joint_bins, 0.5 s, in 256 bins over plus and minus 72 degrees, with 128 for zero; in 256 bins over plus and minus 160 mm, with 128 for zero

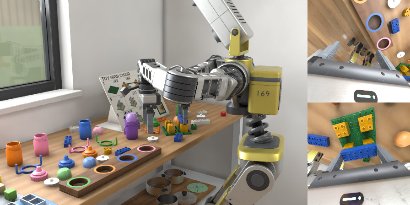R joints 83 58 -95 130 -100 84 42, 328 -199 65, 0 0 -100, 51 -86 0, 95. L joints 122 78 -112 132 -79 92 -97, 310 290 172, 0 0 -100, 50 -87 0, 110. Torso joints 375. Base. Camera -157 1414 545, 36 -90 -23, -93 -37 0

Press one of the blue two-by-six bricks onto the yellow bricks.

125 128 126 127 125 126 127 197 128 128 128 128 128 128 128 255 128 128 128 128
